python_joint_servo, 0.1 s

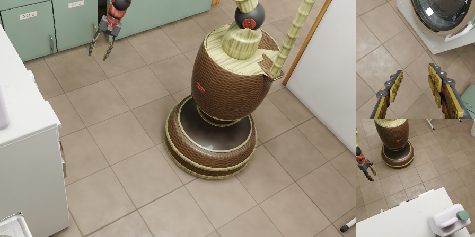R joints 44 30 31 91 62 23 24, 547 -371 609, 42 6 -90, 75 -59 31, 55. Torso joints 16. Camera 1176 884 1912, -45 -45 -77, -82 55 16
arm.servo_j([0.772, 0.524, 0.549, 1.593, 1.082, 0.395, 0.412])
arm.gripper.move(0.055)
torso.move(0.016)

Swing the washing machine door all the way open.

arm.servo_j([0.688, 0.663, 0.357, 1.607, 0.620, 0.323, 0.686])
